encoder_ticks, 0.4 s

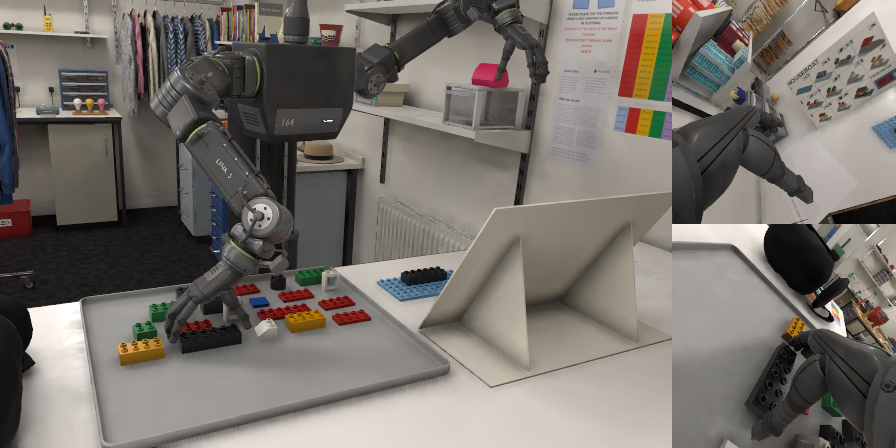R joints 87 42 -128 62 75 -75 131, 547 -459 23, -1 0 -100, -19 -98 0, 81, tips 13 -20 98, 18 99 98, 3 100 100, -10 100 96, -24 97 79. L joints -16 124 36 108 103 -63 39, 499 298 424, 0 0 -100, -100 0 0, 81, tips 13 10 103, 18 -89 104, 3 -89 105, -11 -90 102, -24 -88 86. Torso joints 890. Base. Camera 1326 -808 471, -76 58 -29, 59 81 5
3035,2526,594,2759,2902,1190,3536,81,13,-20,98,18,99,98,3,100,100,-10,100,96,-24,97,79,1861,3459,2453,3276,3220,1331,2497,81,13,10,103,18,-89,104,3,-89,105,-11,-90,102,-24,-88,86,890,0,0,2048

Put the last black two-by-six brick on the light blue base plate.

3032,2525,595,2757,2900,1193,3538,81,13,-12,102,18,89,104,3,91,105,-10,92,101,-24,89,85,1861,3459,2453,3276,3220,1331,2497,81,13,10,103,18,-89,104,3,-89,105,-11,-90,102,-24,-88,86,890,0,0,2048
